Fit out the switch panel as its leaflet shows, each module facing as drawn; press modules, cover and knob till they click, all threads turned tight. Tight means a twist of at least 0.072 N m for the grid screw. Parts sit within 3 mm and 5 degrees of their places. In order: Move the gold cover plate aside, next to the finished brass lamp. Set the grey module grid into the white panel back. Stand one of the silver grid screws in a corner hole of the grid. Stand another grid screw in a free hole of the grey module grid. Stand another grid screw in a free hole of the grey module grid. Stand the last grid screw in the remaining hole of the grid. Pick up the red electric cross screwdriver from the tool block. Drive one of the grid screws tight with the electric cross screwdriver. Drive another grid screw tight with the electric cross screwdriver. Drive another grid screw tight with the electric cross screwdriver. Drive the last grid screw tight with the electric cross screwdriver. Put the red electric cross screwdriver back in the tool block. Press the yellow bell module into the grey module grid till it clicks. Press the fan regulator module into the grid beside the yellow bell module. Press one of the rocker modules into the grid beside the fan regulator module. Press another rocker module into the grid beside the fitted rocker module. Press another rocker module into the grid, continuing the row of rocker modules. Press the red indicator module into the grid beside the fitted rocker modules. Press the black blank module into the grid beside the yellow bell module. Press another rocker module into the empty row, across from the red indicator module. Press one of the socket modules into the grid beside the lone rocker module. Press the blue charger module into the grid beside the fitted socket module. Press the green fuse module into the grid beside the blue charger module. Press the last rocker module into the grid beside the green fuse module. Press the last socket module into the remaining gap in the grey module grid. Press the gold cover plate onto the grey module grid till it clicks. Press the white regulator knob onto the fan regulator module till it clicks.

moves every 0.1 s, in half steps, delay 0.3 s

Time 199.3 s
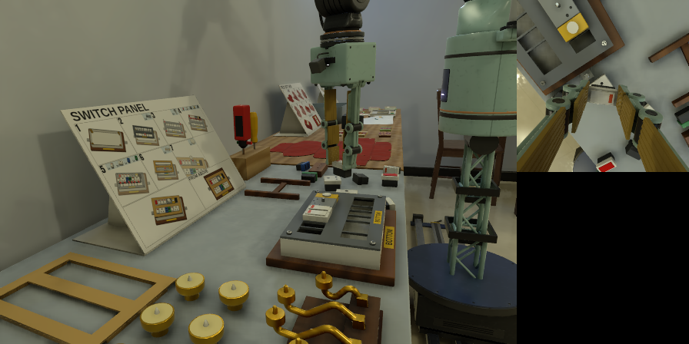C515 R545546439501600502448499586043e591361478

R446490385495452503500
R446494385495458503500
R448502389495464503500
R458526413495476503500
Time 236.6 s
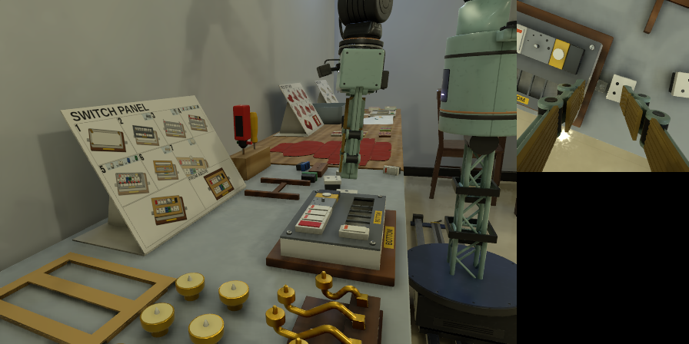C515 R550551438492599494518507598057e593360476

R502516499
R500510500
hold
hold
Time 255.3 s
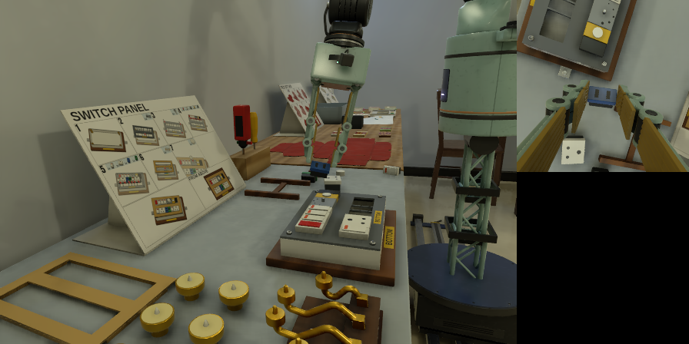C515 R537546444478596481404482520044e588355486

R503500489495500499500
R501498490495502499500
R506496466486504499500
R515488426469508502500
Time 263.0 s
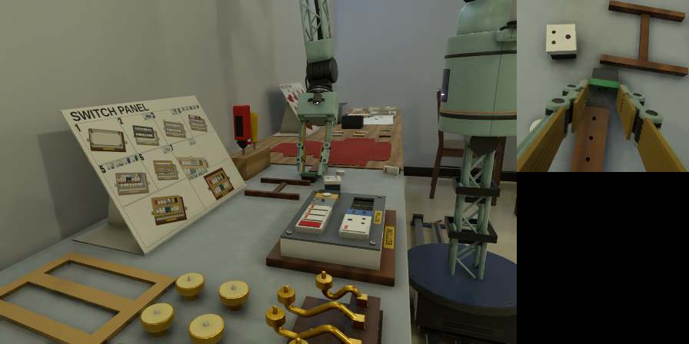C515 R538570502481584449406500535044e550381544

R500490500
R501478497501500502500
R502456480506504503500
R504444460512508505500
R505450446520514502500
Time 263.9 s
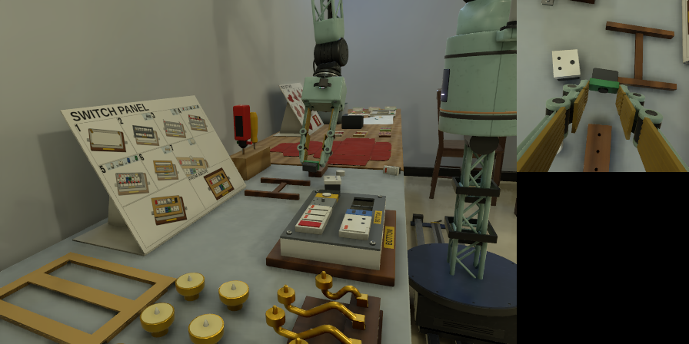C515 R539558494476587458409495542043e558368532

R505490453518530499500
R505490453512534497500
R504490456510534497500
R504490451503540494500
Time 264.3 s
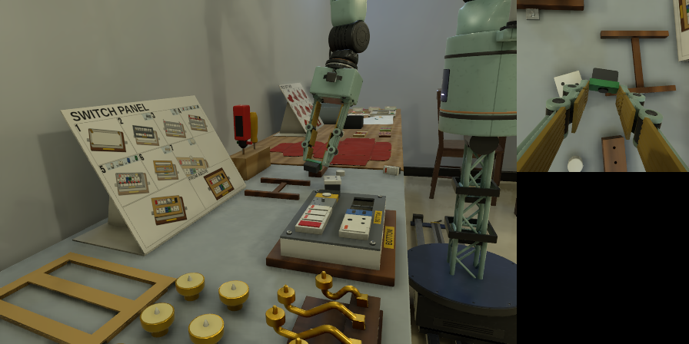C515 R541555483470592477419488557043e571360508

R504488444496552486500
R503486438487560482500
R503486438482560481500
R501488446479558480500
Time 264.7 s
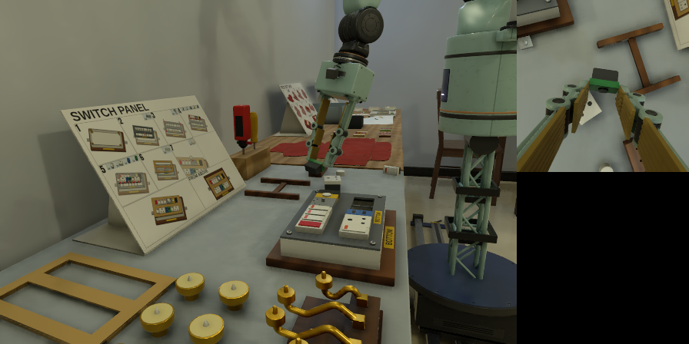C515 R541553473470595490438488577043e581357494

R497488455483548482500
R496490465486534485500
R493490469488528488500
R494492471491530489500
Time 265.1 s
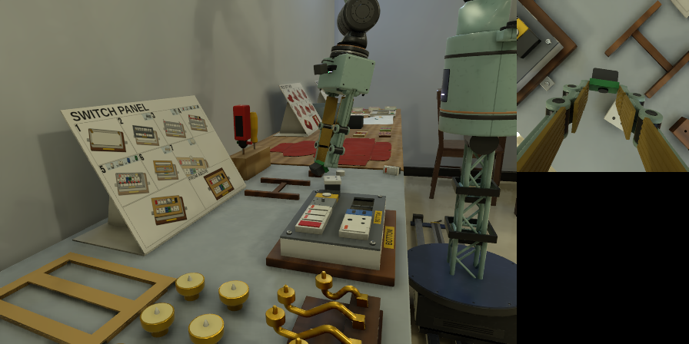C515 R543551461479597490476505597043e586355488

R495490468491530489500
R496490465492536486500
R499492463492542479500
R496488454490548478500
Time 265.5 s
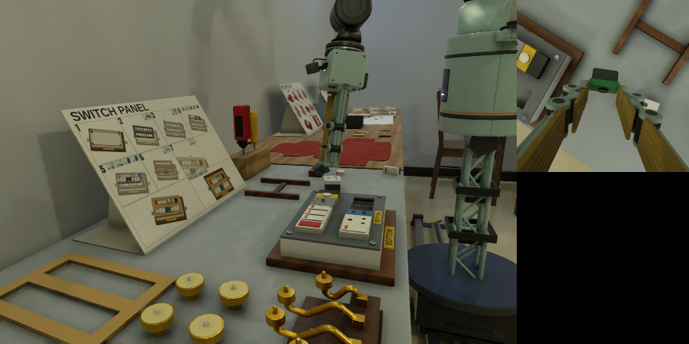C515 R543550455485598487499513599043e586355489

R499490452488552475500
R500486444480560470500
R500488449475560469500
R500492456471554471500
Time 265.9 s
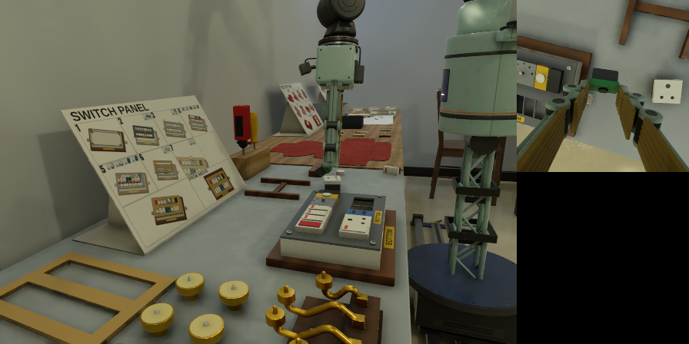C515 R543547446495599484538517591043e586356488

R498492462469548472500
R499494463468548473500
R500494465468548473500
R502494464466548474500
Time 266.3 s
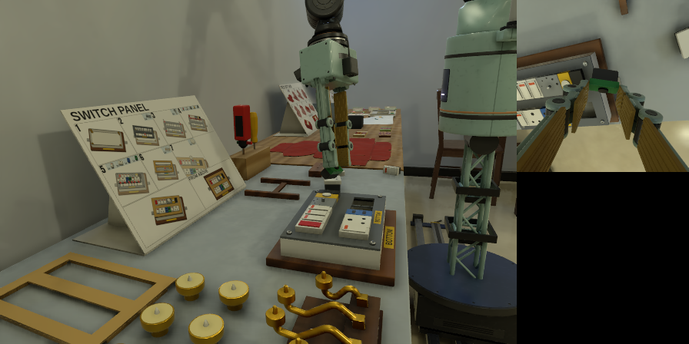C515 R543545436506595468574518565043e581359492

R502494464467548475500
R502496464468550477500
R505496462471548482500
R505496462473546486500
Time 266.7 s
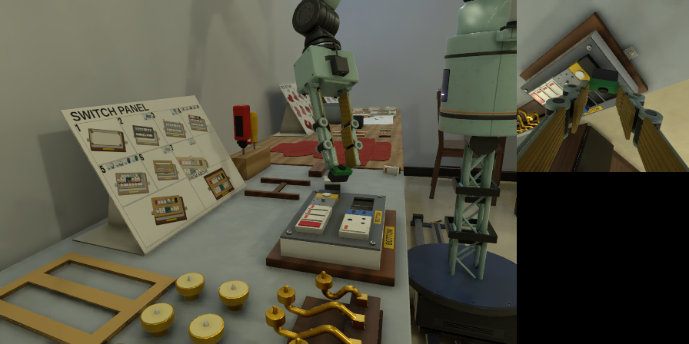C515 R544544429508586449593513535043e577362496

R507494461475546489500
R509496460478544494500
R509500455482542497500
R510506450484540500500
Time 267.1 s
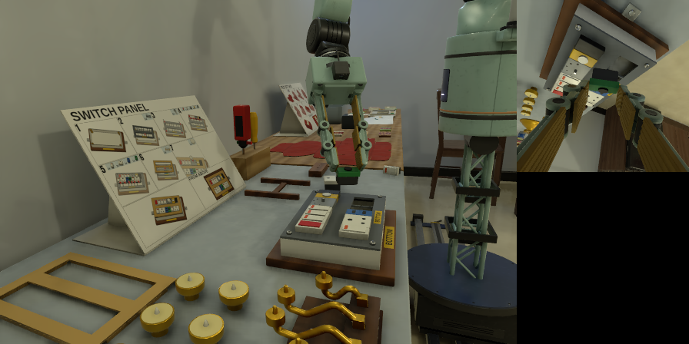C515 R545542419495572431600502495043e575367494

R509522444489532504500
R508536447492524507500
R505540469
R504532491
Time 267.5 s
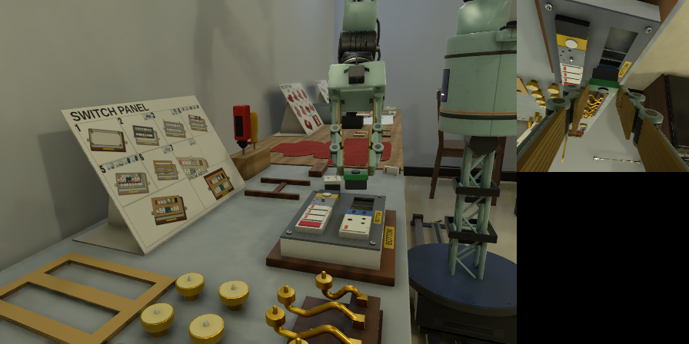C515 R547542410479565427596498471043e580371485

R502522503
R501514502
hold
hold
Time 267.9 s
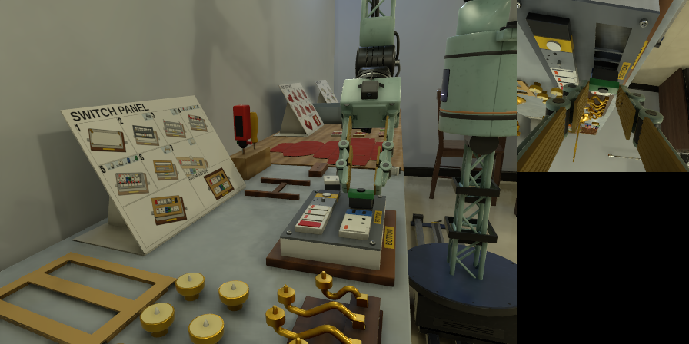C515 R548549404472562427593500464043e584379475

hold
R500510500
R500522500
R500528500
R501528502
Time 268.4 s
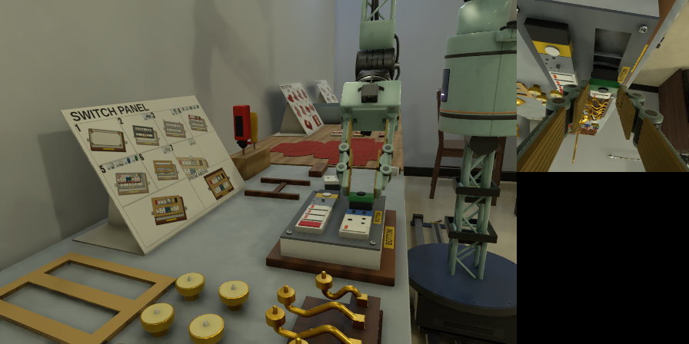C515 R548551404472562427593500464043e583381475

R501524502501502502500
R501522502
R501520502
R502526503
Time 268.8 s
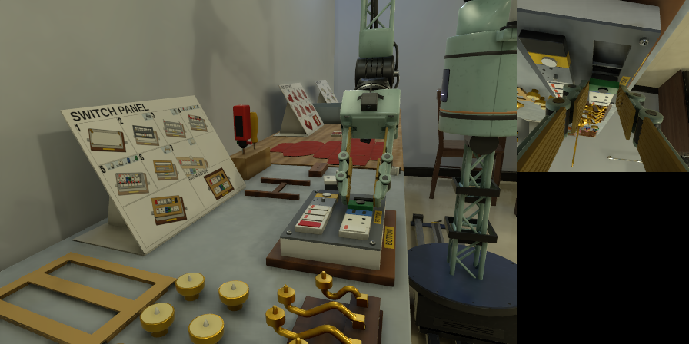C515 R548556404472562427593500464043e582387474

R504532502
R504534502505500497500
hold
hold
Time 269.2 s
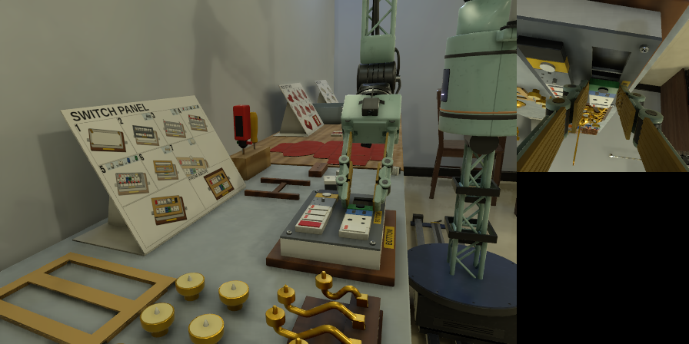C515 R548557404470560426593501463044e581389473

R501516502507500496508
R500502500508500498510
R501498502
R501498502502500499500
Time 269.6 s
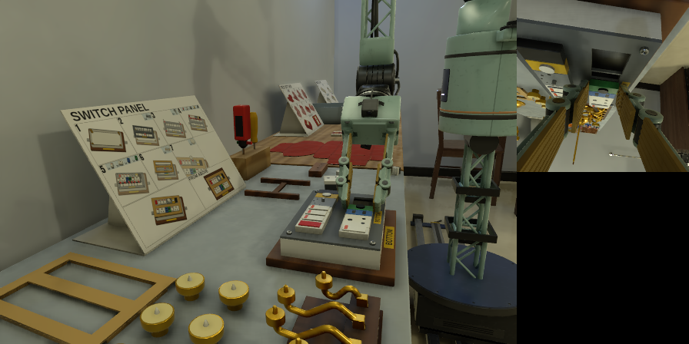C515 R548557404470560426593500463044e581389474

hold
hold
R500492500
R501480502
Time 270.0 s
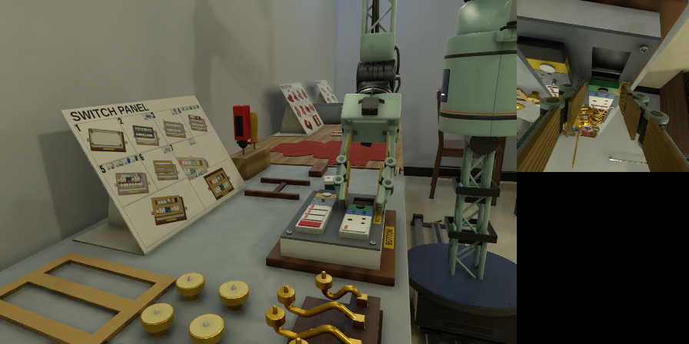C515 R548557404471562427593500463054e582387474

R509462516502498499500
R516450535502492499500
R528458567503476498500
R539480593503460498500
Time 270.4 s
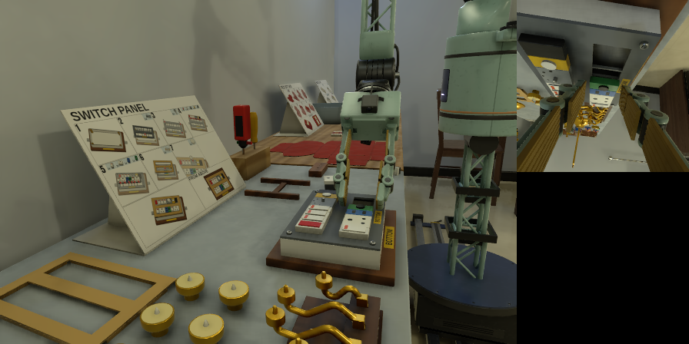C515 R548555404471562427593500463054e582385474

R542496598501450497500
R539502591499444498500
R536506585498442501500
R534506585499440503500
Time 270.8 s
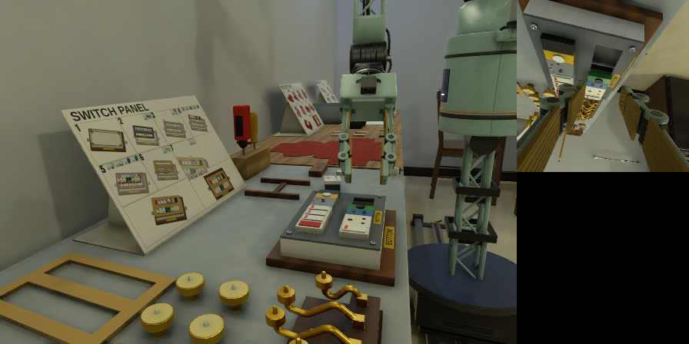C515 R554547417481564426597501477054e577375485

R535506584499438505500
R534506582501436509500
R535506579502434511500
R537506578503432512500
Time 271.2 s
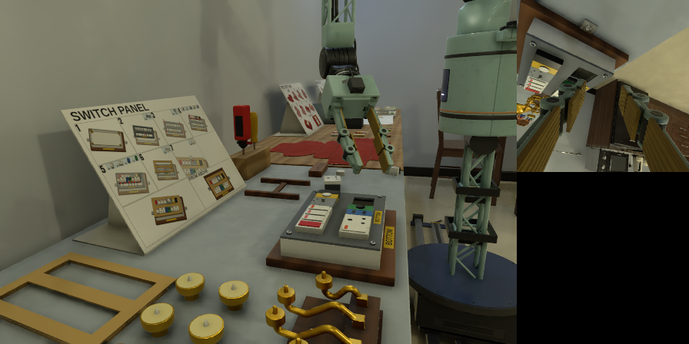C515 R562548435509564424599505516054e565376505

R535506579504430514500
R536506576507426517500
R537504571510424517500
R538504568512422516500
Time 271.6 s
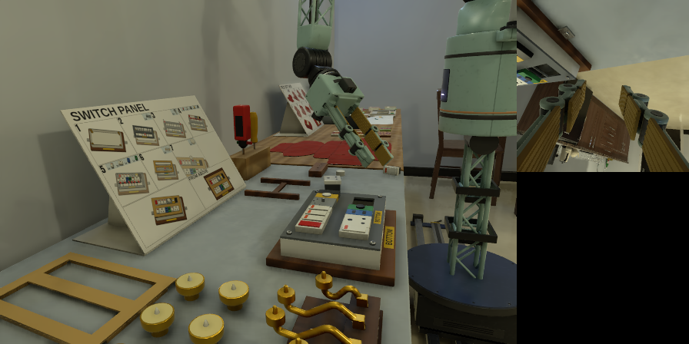C515 R569549452536566434581513558054e560377516

R535504568514422515500
R535504563515422514503
R536504560514420512503
R537504559518420510500
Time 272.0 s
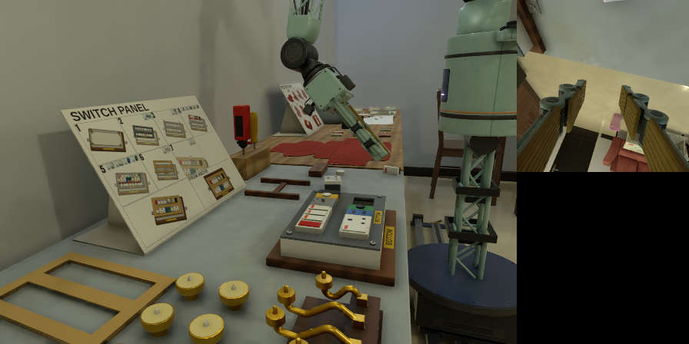C515 R577549467555574461539519590054e562374514

R536504558519420509500
R539506558520420507500
R545514564520422502500
R540526564520434498500
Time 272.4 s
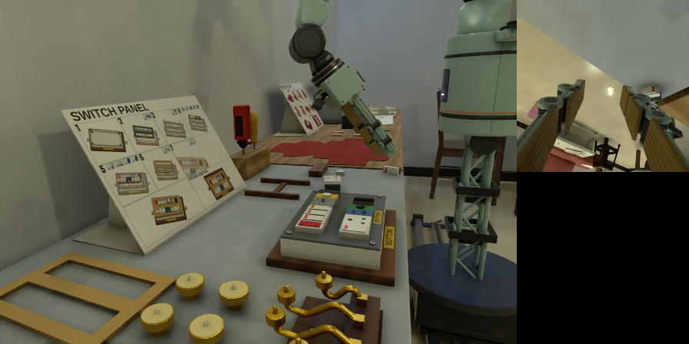C515 R584550481559581499484513598057e570371501

R531540553519456496500
R520544537513476495500
R511536519508488498500
R504522507
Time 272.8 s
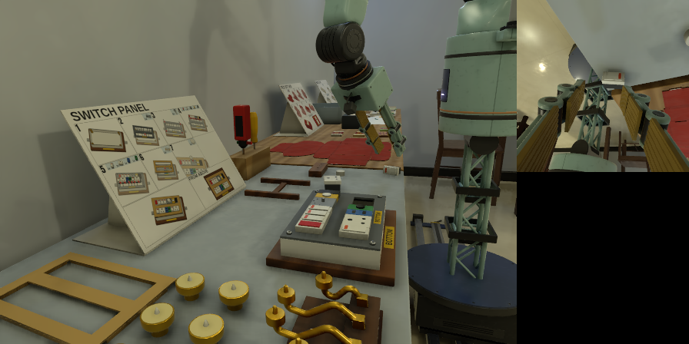C515 R593554495547580538434502575057e580375481

R500514500503498501500
R499508498
R500504500500500500500
hold
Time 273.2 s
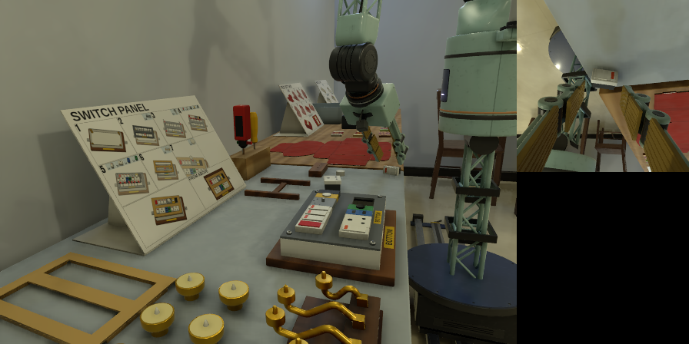C515 R595561499545577545429500570057e580381478

hold
hold
R500508500
R498520501
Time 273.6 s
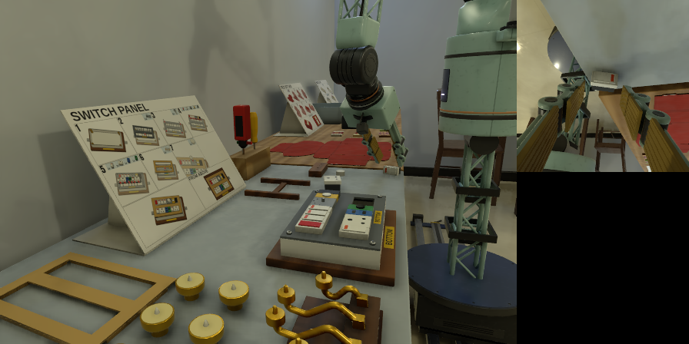C515 R595562499545576546429500570057e580383478

R498532501
R500534500
R501528502
R500518500498500501478
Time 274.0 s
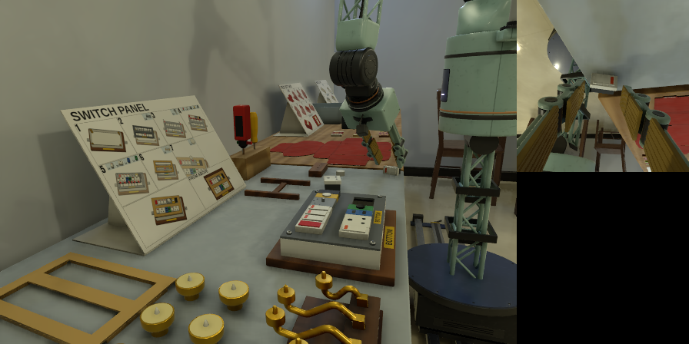C515 R595564499545577546429500570057e580384478

hold
R500502500
R500500500
hold
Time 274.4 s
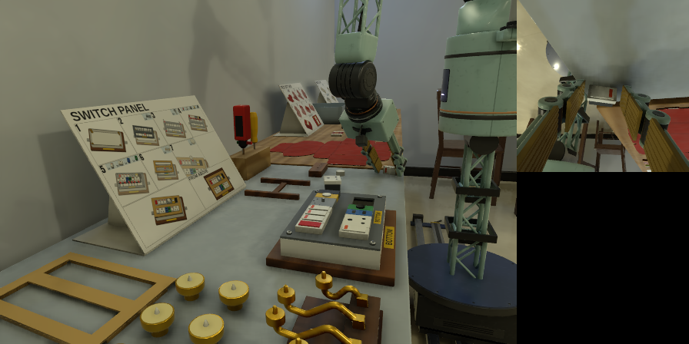C515 R595570499545576546429500570057e578390477

hold
hold
R500492500
R499480498
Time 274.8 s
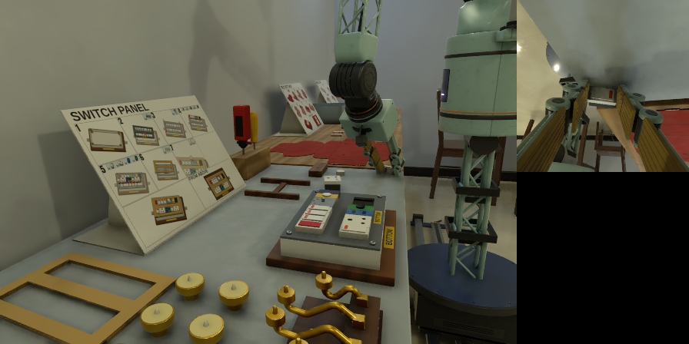C515 R595570499545577546429500570044e578390477

R495460487498498504500
R487444470493494509500
R473442439484484521500
R460448412474478531500
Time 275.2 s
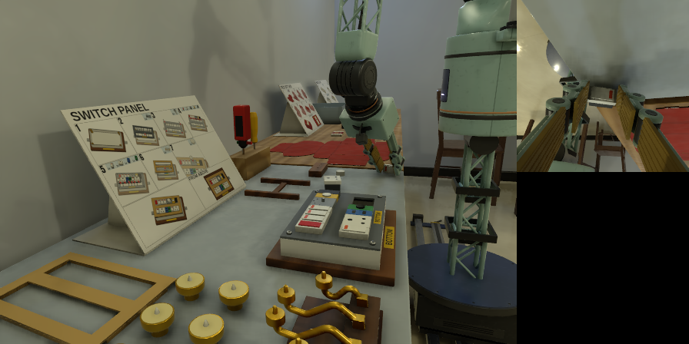C515 R595568499545577545429500570043e579388477

R453460396464476537500
R448468392458476539500
R447472390451478536500
R446472388448482533500
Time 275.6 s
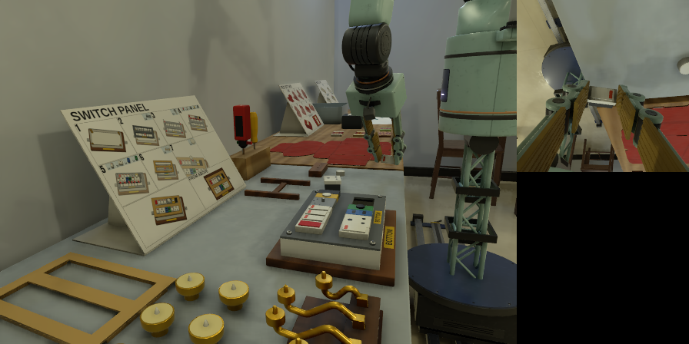C515 R590557487529587540422497563043e589369475

R445472391447484529500
R447476394447486524500
R443478395447488524500
R442480393445488525500
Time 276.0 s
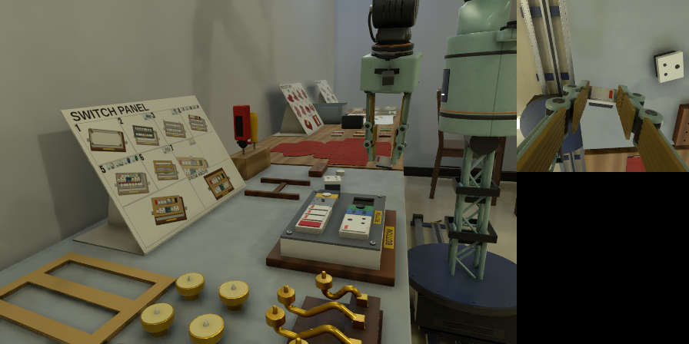C515 R578550463500599512414494551043e600352474

R442480393444488524500
R439480392443490522500
R440488394445490516500
R442496397448490514500
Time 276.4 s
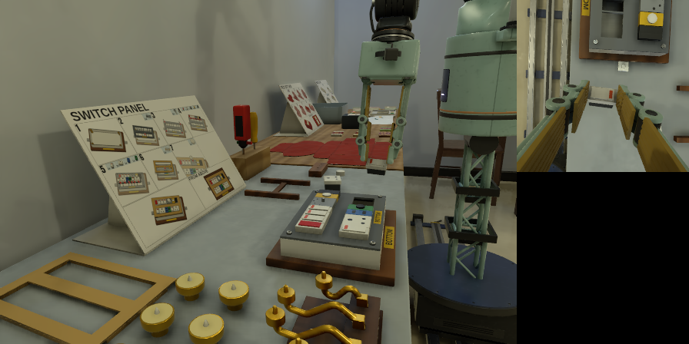C515 R567545440483596476410495544043e599349478

R452518419462492511500
R468536445476496507500
R484540472
R493532492494500501500
